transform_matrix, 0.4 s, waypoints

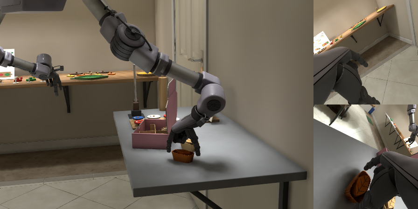R 268 -528 817, 15 10 -98, -39 92 4, 61, tips 15 -5 124, 25 98 126, 5 43 74, -11 40 66, -27 38 60. L 302 509 892, 18 6 -98, -54 -83 -15, 55, tips 15 1 125, 25 -94 126, 5 -44 74, -11 -40 66, -27 -38 59. Base. Camera -575 -1410 1247, 62 75 -21, 77 -64 -3
right matrix: -0.908 -0.394 0.146 0.268 -0.382 0.919 0.102 -0.528 -0.174 0.037 -0.984 0.817; gripper: 0.061; thumb: 0.015 -0.005 0.124; index: 0.025 0.098 0.126; middle: 0.005 0.043 0.074; ring: -0.011 0.040 0.066; little: -0.027 0.038 0.060
left matrix: 0.822 -0.542 0.176 0.302 -0.559 -0.827 0.064 0.509 0.111 -0.151 -0.982 0.892; gripper: 0.055; thumb: 0.015 0.001 0.125; index: 0.025 -0.094 0.126; middle: 0.005 -0.044 0.074; ring: -0.011 -0.040 0.066; little: -0.027 -0.038 0.059
base: 0.000 0.000 0.000

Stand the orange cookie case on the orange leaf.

right matrix: -0.908 -0.394 0.145 0.268 -0.382 0.919 0.101 -0.528 -0.173 0.037 -0.984 0.817; gripper: 0.037; thumb: 0.015 0.006 0.125; index: 0.025 0.090 0.127; middle: 0.005 0.043 0.072; ring: -0.011 0.040 0.064; little: -0.027 0.038 0.058
left index: 0.025 -0.093 0.126; ring: -0.011 -0.040 0.065; little: -0.027 -0.038 0.060
